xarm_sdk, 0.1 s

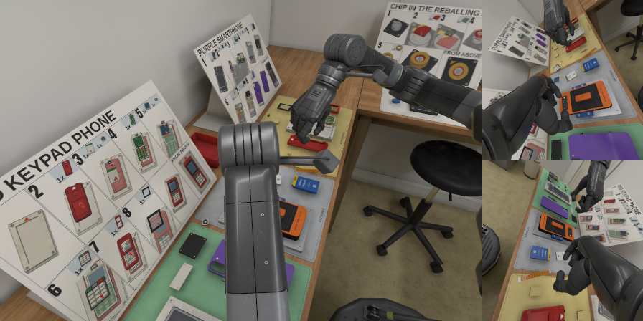R 454 -208 934, 0 0 -100, 36 93 0, 15, tips 17 25 106, 18 65 108, 7 44 74, -10 40 66, -21 39 59. L 502 22 947, 0 0 -100, -28 96 0, 18, tips 17 -24 106, 17 -69 108, 6 -43 74, -10 -40 66, -21 -39 60. Base. Camera 391 369 1358, 30 -68 -67, -92 -40 -1
right.set_servo_cartesian([453.6, -207.9, 933.5, -180.0, 0.1, 158.8])
right.set_gripper_position(128)
right.move_thumb(16.5, 24.7, 106.2)
right.move_index(17.5, 64.9, 107.5)
right.move_middle(6.6, 43.5, 73.8)
right.move_ring(-9.5, 40.3, 66.0)
right.move_little(-21.0, 39.4, 59.4)
left.set_servo_cartesian([501.9, 22.1, 946.7, 179.8, -0.2, -163.6])
left.set_gripper_position(156)
left.move_thumb(17.1, -23.7, 106.1)
left.move_index(17.1, -69.3, 107.5)
left.move_middle(6.1, -43.4, 74.5)
left.move_ring(-9.7, -40.4, 65.6)
left.move_little(-20.9, -39.3, 59.5)
base.move(0.0, 0.0, 0.0)

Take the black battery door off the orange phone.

right.set_servo_cartesian([464.4, -210.6, 926.2, -180.0, 0.0, 171.3])
right.set_gripper_position(96)
right.move_thumb(17.3, 28.5, 106.3)
right.move_index(17.2, 64.9, 107.7)
right.move_middle(6.9, 43.6, 74.2)
right.move_ring(-9.3, 40.4, 66.2)
right.move_little(-20.7, 39.5, 59.2)
left.set_servo_cartesian([488.2, -2.6, 909.5, 180.1, 0.1, -176.1])
left.set_gripper_position(161)
left.move_thumb(17.1, -23.9, 106.0)
left.move_index(16.8, -69.7, 107.2)
left.move_middle(6.1, -43.8, 74.9)
left.move_ring(-9.8, -40.4, 65.4)
left.move_little(-20.6, -39.3, 59.8)
base.move(-0.1, 0.0, 0.0)
